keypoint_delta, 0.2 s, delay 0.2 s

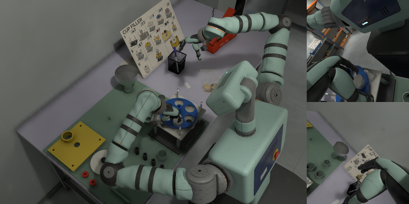R 152 898 1004, 0 100 0, -78 0 62, 81, tips 13 -10 103, 18 89 104, 3 90 105. L 61 1023 716, -1 100 1, -95 -1 -31, 39, tips 13 -4 104, 13 -74 105, 5 -36 62. Base. Camera 1993, -1 78 63, 100 1 0

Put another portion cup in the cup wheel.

R499500500501500500501500500 L469563460500500505504500491t499499500m500500499 B500500500
